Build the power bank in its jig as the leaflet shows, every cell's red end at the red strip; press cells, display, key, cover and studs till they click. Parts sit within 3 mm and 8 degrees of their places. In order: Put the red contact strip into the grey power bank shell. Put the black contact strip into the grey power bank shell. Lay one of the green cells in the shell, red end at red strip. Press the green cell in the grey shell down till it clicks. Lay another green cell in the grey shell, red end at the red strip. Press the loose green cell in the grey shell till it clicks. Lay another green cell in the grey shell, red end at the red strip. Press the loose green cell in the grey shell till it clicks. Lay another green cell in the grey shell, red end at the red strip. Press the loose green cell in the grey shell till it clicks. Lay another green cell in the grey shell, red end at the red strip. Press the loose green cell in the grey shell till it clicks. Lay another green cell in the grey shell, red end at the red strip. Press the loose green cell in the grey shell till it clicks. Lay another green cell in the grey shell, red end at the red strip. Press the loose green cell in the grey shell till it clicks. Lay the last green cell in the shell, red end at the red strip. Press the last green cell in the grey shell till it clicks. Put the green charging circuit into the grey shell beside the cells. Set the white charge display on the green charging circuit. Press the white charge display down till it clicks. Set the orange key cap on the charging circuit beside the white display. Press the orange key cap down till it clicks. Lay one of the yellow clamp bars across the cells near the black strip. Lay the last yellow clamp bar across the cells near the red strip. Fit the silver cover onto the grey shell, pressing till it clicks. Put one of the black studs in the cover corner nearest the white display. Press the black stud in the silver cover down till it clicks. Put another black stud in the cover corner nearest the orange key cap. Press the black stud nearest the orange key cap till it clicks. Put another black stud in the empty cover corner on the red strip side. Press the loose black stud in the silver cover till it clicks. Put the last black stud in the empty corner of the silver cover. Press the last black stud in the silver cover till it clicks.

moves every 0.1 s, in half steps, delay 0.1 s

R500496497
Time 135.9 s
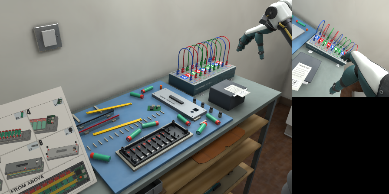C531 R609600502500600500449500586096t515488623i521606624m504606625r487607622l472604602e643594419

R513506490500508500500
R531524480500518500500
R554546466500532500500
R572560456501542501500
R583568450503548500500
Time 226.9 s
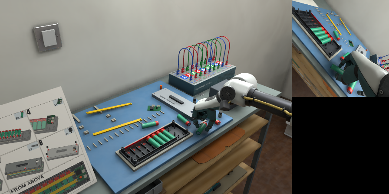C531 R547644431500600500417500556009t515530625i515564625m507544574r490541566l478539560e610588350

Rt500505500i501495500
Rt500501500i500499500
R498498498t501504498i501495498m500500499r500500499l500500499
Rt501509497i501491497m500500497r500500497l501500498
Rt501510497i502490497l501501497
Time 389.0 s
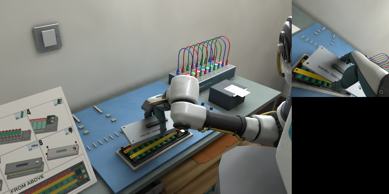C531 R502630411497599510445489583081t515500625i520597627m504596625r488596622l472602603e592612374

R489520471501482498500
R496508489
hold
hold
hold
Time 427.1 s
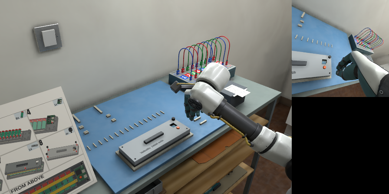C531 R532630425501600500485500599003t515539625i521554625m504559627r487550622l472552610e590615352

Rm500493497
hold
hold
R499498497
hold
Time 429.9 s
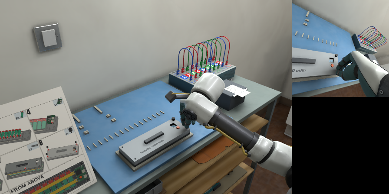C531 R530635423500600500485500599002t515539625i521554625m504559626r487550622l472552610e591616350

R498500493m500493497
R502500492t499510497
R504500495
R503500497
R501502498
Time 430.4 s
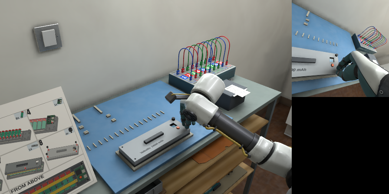C531 R531635422499600500485500599002t515539624i521554625m503559626r487550622l472552610e591616349

R498506499
R498508499
hold
R501508498
hold
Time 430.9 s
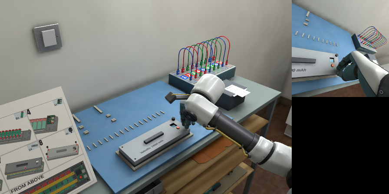C531 R530635423499600501485499599002t515540624i521554625m503559626r487550622l472552610e591616349

hold
hold
R499498497
R499488497
R499484497t498509497
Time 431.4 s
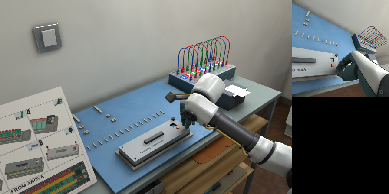C531 R531634423500600500485500599002t515539624i521554625m503559626r487550622l472552610e591616349

R499480497t498507498i500499500m501493497
Rm501494497
Rm501494498
R501496498t499507498
Rm500493497
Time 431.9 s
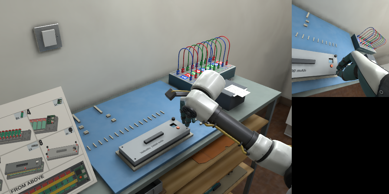C531 R530632422500600500485500599003t515539625i521554625m504560627r487550622l472552610e590615350

hold
hold
hold
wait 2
R499502497
R499510497
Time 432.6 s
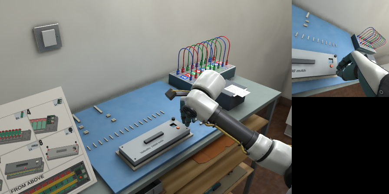C531 R530632423500600500485500599002t515539625i521554625m503559626r487550622l472552610e590615350

R499512497
R501510498
R503504499
R504502501
Rt499508498m501493497
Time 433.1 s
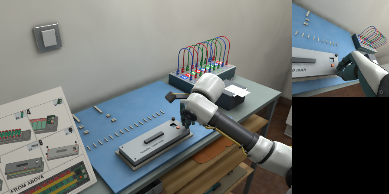C531 R531635423500600500485500599002t515539625i521554625m503559626r487550622l472552610e591616350

R497498501
R494496498t499507498
hold
R496498494i500499500
R496498494
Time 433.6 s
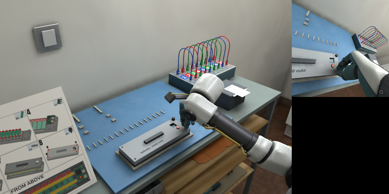C531 R530635423500600500485500599003t515539625i521554625m503559626r487550622l472552610e591616349

R498498493
R500498494
R502498492
hold
R504498495t499508497
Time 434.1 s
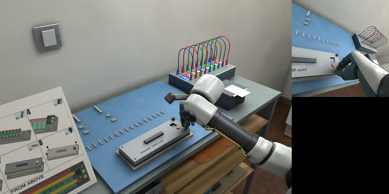C531 R530635422500600500485500599003t515539625i521554626m503559626r487550622l472552610e591616349

R503496497i500498499
R504496499t498509497
R502498501
R500498500
R496500499
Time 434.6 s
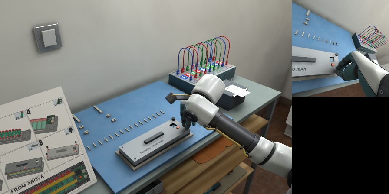C531 R531636422500600500485500599002t515539625i521554625m503559626r487550622l472552610e591616349

R496500499t499507498i499500500m501494498
R498502499
hold
hold
hold
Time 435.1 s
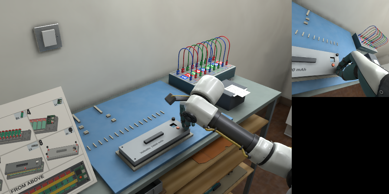C531 R530636423500600500485500599003t515539625i520554625m504560627r487550622l472552610e591616349

Rt499505499i500499500m500494498
Rt500502499m500498499
Rt500499500i500501500m500501500r500501500l500501500
Rt500497500i500504500m500504500r500504500l500504500
Rt500495500i500506500m500505500r500506500l500506500
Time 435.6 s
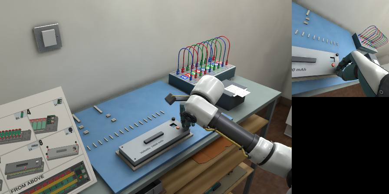C531 R530636423500600500485500599006t515537625i520555625m504562627r487552622l472553610e591616349

Rt500491499i500509500m501507499r500509500l500510500
Rt500494499i500505500m500501499r500510500
Rm500498499l500507500
hold
R499488497m500498500
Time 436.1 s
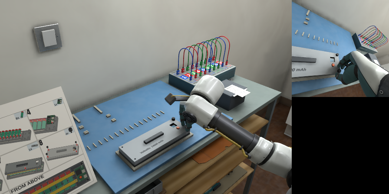C531 R530636423500600500485500599018t515530624i520563625m504564625r487564622l472565610e591616349

R499482496
R499480491
R497484484
R495492482
R495500482
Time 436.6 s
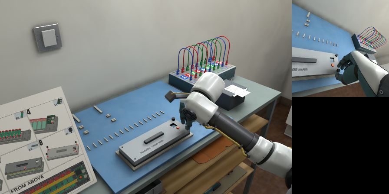C531 R530633420500600500485500599018t515530624i520563625m504563626r487564622l472566610e590616347

R498510487498500499500
R501518492
R502526494496498499500
R502532492494498498500
R503530490
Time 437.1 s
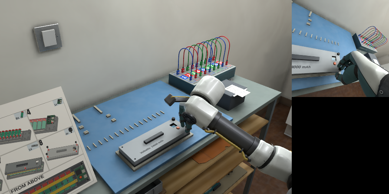C531 R530636420499600500484500599017t515530624i520563625m504561622r487564622l472566610e590616346

R504528489m500503503
Rm500504505
hold
Rm500504506
R502528488m500505506
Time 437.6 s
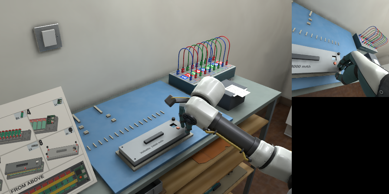C531 R530636420500600500484500599017t515530624i520563625m504561622r487564622l472566610e590616346

R502534488492500498500m500505507
R502536488m499505507
R502538486m499506507
R502538486m499507507
Rm499508507
hold
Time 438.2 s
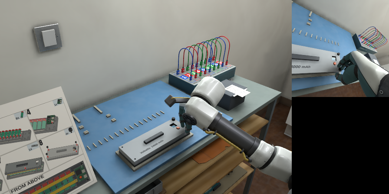C531 R530636420500600501484499599017t515530624i520563625m504561623r487564622l472566610e590616346

R502534486m500509508
R501512490494502498500
R499488496496502499500
R499478497497500501500m499509505
R500476506499498502500t500499500i501501500m499509503r500501500l500501500
R508480526500490500500m500500498
